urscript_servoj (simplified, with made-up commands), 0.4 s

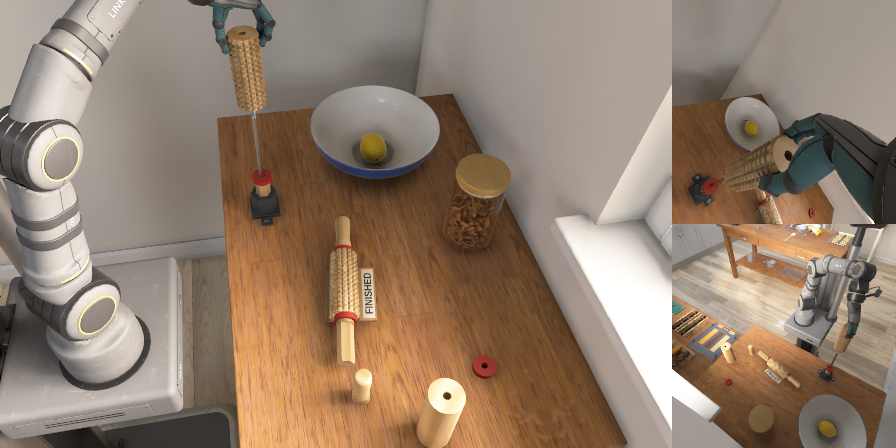R joints -45 4 9 67 -22 79 35, 358 310 402, 0 0 -100, 96 29 0, 46, tips 13 8 105, 20 67 105, 6 67 105. Torso joints 573. Base. Camera 352 -532 924, 12 64 -76, 98 -18 1
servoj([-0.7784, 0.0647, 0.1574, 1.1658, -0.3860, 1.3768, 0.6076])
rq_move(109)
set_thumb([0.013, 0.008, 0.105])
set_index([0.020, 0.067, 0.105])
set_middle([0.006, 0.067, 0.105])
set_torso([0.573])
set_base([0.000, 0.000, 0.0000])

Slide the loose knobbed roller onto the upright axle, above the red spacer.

servoj([-0.7764, 0.0512, 0.1564, 1.2063, -0.3847, 1.3511, 0.6158])
rq_move(156)
set_thumb([0.014, 0.029, 0.102])
set_index([0.019, 0.057, 0.104])
set_middle([0.006, 0.057, 0.102])
set_base([0.000, 0.000, -0.0001])
